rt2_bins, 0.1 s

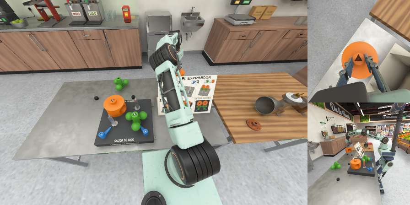R 734 -173 144, 17 -27 -95, -69 -72 9, 42. Base. Camera -6 125 671, 60 -8 -80, -13 -99 0

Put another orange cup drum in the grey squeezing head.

0 131 147 135 132 132 147 195 128 128 128
